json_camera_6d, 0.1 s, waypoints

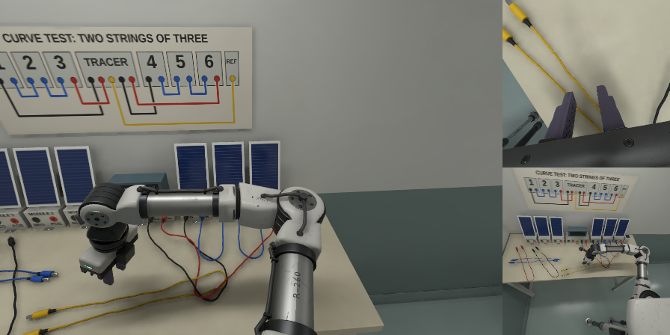R -326 250 529, -25 81 53, 23 -48 85, 29. Base. Head 0 30. Camera 569, 0 -87 -50
{"arm": {"position": [-0.326, 0.250, 0.529], "rotation": [-0.941, -0.333, 0.064, 0.228, -0.482, 0.846], "gripper": 0.029}, "base": [0.000, 0.000, 0.000], "head": [0.000, 0.522]}

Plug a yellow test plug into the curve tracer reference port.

{"arm": {"position": [-0.376, 0.270, 0.495], "rotation": [-0.962, -0.261, -0.077, 0.064, -0.493, 0.867], "gripper": 0.029}, "base": [0.000, 0.000, 0.000], "head": [0.002, 0.524]}
